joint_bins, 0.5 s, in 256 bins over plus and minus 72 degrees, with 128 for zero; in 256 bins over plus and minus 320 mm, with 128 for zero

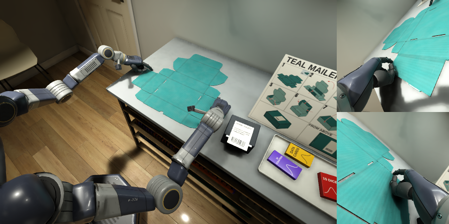R joints 29 61 -48 47 52 -40 -15, 762 -262 805, 32 7 -94, 92 22 33, 0, tips 33 79 94, 29 113 120, 6 40 64, -10 37 59, -22 37 55. L joints 31 57 -41 57 54 -58 -26, 706 237 813, 20 -9 -98, -88 43 -22, 0, tips 33 -78 94, 28 -113 120, 6 -40 64, -10 -38 59, -22 -37 55. Torso joints 460. Base. Camera 234 -447 1505, 42 42 -80, 68 -74 -3

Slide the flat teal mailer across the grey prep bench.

152 114 121 167 138 102 114 0 128 128 128 128 127 128 128 128 128 128 128 128 128 128 128 153 107 123 168 123 113 133 0 128 128 128 128 129 128 128 128 128 128 128 128 128 128 128 128 128 128 128
